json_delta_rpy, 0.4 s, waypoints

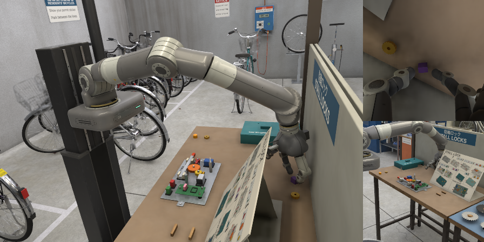R 811 97 40, 13 12 -98, -65 76 0, 35, tips 0 -30 176, 30 125 157, 0 28 178, -30 125 157. Base. Camera 875 -759 599, -47 80 -38, 88 47 -10

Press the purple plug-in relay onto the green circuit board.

{"arm": {"position": {"x": 0.0, "y": 0.0, "z": -14.0}, "rotation": {"roll": 0.0, "pitch": -0.1, "yaw": 0.0}, "grip": 0.22, "thumb": {"thumb_x": 0.0, "thumb_y": -0.4, "thumb_z": -0.1}, "middle": {"middle_x": 0.0, "middle_y": 0.1, "middle_z": -0.2}, "ring": {"ring_x": 0.0, "ring_y": 0.9, "ring_z": -0.3}}, "base": {"forward": 0.1, "left": 0.0, "turn_left": 0.0}}
